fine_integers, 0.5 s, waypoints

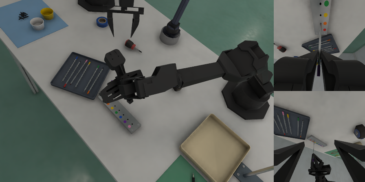R 307 -72 170, 41 40 -82, -70 71 -1, 66. L 493 46 128, -13 -62 -77, 98 -21 0, 4. Camera 785 295 713, -48 -25 -84, -63 77 14
30653,-7201,16986,-9751,23592,3007,6600,49273,4562,12777,20311,16487,-7316,380

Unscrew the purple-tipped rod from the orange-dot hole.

30654,-7193,16969,-9766,23593,2999,6600,49295,4595,12787,11506,22378,-4177,0
